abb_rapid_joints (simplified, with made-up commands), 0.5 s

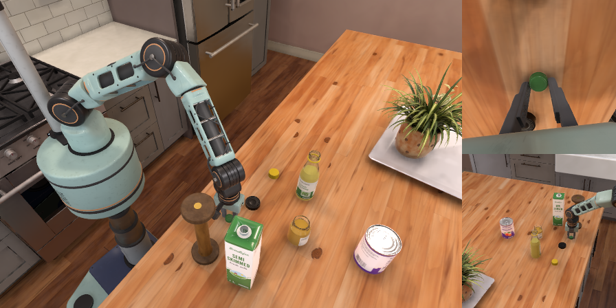R joints 54 58 -36 89 43 47 56, 160 -595 1, 0 0 -100, -29 96 0, 28. Torso joints 353. Camera -242 -965 858, 53 47 -71, 65 -76 -2
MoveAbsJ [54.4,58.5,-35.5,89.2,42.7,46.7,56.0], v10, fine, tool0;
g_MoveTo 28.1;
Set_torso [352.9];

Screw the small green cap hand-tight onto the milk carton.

MoveAbsJ [53.7,54.1,-36.7,89.7,39.1,49.8,52.8], v40, fine, tool0;
g_MoveTo 0.3;
